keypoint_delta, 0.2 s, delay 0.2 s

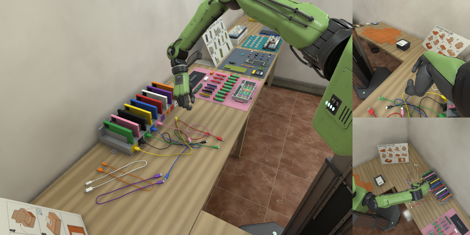R 50 538 733, 35 93 -9, -26 0 -97, 13, tips 17 27 106, 17 67 108, 7 43 74, -10 40 66. Base. Camera 789, -2 63 78, 100 2 0

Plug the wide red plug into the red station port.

R503499501500499504497499495t500500500i500500499m500501499r500500500 B460503402
